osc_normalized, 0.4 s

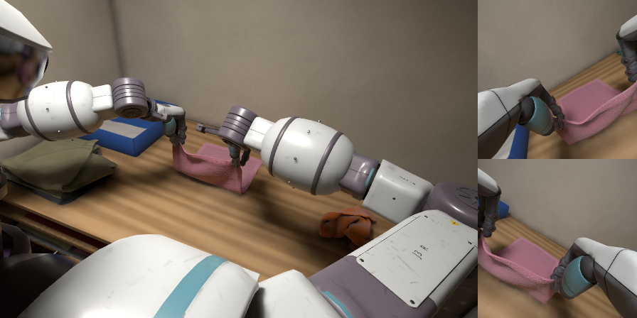R 707 -31 158, 15 8 -99, 99 3 15, 0, tips 22 46 153, 30 62 155, 5 57 153. L 710 190 162, 15 -8 -99, -99 3 -16, 0, tips 23 -50 154, 32 -67 156, 5 -59 154. Base. Camera 16 -247 683, 78 24 -58, 35 -93 9

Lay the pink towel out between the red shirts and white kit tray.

[-0.169, 0.000, -0.186, -0.003, 0.061, -0.001, 1.00, 0.000, 0.000, 0.000, 0.000, 0.000, 0.000, 0.000, 0.000, 0.000, -0.167, 0.002, -0.188, 0.004, 0.068, -0.005, 1.00, 0.000, 0.000, 0.000, 0.000, 0.000, 0.000, 0.000, 0.000, 0.000, 0.000, 0.000, 0.000]
